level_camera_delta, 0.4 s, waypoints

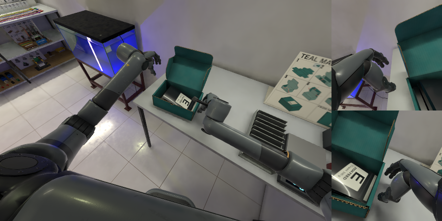R 200 531 440, -20 94 29, 56 -14 82, 60, tips 17 9 124, 27 85 125, 6 85 124, -16 85 121. L -55 429 638, 33 93 17, -23 26 -94, 63, tips 17 -7 123, 27 -86 125, 6 -87 124, -16 -87 121. Base. Camera 1379, 0 79 61, 100 0 0

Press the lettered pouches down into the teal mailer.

R491511504500502500501t500501500i500500500m500500500r500500500 L506518490499483516511t500507500i501493500m500494500r499494500
